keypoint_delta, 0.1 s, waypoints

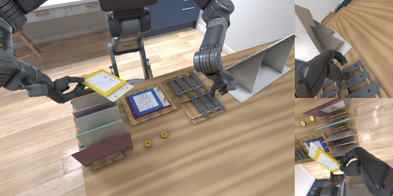R -219 365 353, 49 34 80, -18 94 -28, 0, tips 15 40 124, 23 54 125, 8 53 125, -10 43 55, -22 42 51. L 295 502 421, 2 100 1, -92 3 -39, 30, tips 15 -25 124, 24 -69 125, 6 -70 125, -10 -40 66, -21 -39 59. Base. Camera 556, 0 79 62, 100 0 0

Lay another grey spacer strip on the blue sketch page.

R500500500500500500500500500t503526489i498490496m498488494r500500500l500500500 L500500500496499498504499502t500501500i500500500m500500500r500500500l500500501 B500500500
